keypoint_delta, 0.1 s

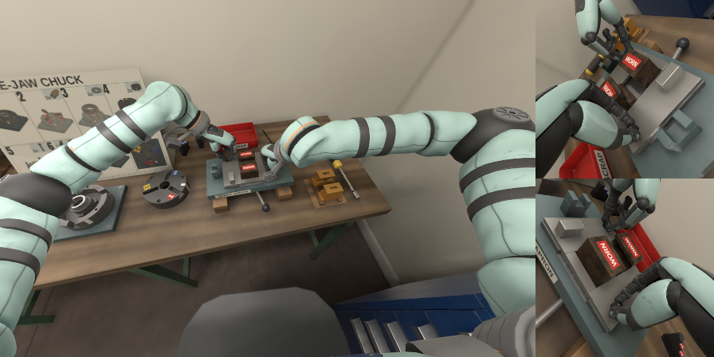R 12 397 319, 0 100 0, -52 0 86, 0, tips 12 32 104, 14 49 105, 6 37 56. L -116 397 365, -2 100 0, -99 -2 -11, 0, tips 11 -31 105, 13 -48 105, 6 -37 56. Base. Camera 487, 1 81 59, 100 -2 0

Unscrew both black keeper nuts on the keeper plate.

R500500500507500507494500494t502510497i501488496m500500499 L500500499504500493498499510t504488496i501510496m500500498 B500500500
